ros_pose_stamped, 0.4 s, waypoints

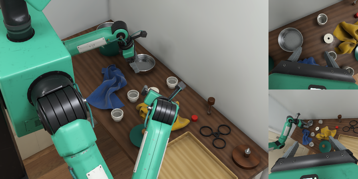R 451 -145 354, 40 75 -54, 64 -64 -43, 110. L 582 278 128, 31 -15 -94, -45 -89 -1, 82. Base. Camera -89 -986 1386, 33 63 -71, 88 -47 -1
right_pose: {position: {x: 0.4512, y: -0.1450, z: 0.3545}, orientation: {x: -0.843, y: -0.240, z: -0.333, w: 0.348}}
right_gripper: {position: 0.1100}
left_pose: {position: {x: 0.5821, y: 0.2784, z: 0.1283}, orientation: {x: 0.958, y: -0.227, z: 0.172, w: 0.037}}
left_gripper: {position: 0.0817}
base: {forward: 0.0000, left: 0.0000, turn_left: 0.000}

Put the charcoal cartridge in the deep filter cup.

right_pose: {position: {x: 0.4513, y: -0.1453, z: 0.3544}, orientation: {x: -0.843, y: -0.240, z: -0.334, w: 0.348}}
left_pose: {position: {x: 0.5977, y: 0.1835, z: 0.0833}, orientation: {x: 0.941, y: -0.286, z: 0.173, w: 0.046}}
base: {forward: 0.0001, left: -0.0001, turn_left: 0.000}
